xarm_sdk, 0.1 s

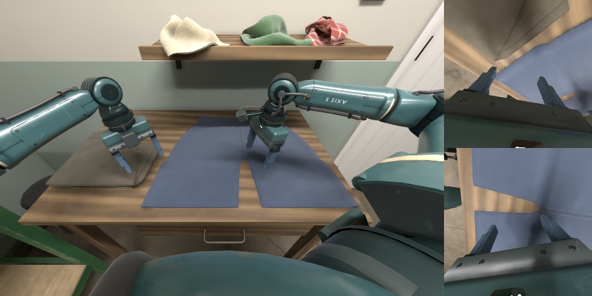R 379 -303 848, 2 15 -99, 100 -9 0, 91. L 507 17 853, -15 -11 -98, 14 -99 9, 87. Base. Head -27 43. Camera 103 -38 1216, 65 -33 -68, -45 -89 0
right.set_servo_cartesian([378.9, -303.0, 848.1, 179.8, -8.9, 84.6])
right.set_gripper_position(703)
left.set_servo_cartesian([507.5, 16.6, 853.2, 174.8, 9.5, 7.4])
left.set_gripper_position(672)
base.move(0.0, 0.0, 0.0)
head.move(-26.9, 42.9)

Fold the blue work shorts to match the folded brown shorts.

right.set_servo_cartesian([389.7, -299.0, 843.0, 179.7, -11.0, 75.6])
right.set_gripper_position(672)
left.set_servo_cartesian([502.3, 19.5, 849.1, 174.9, 11.3, 12.4])
base.move(0.0, -0.1, 0.0)
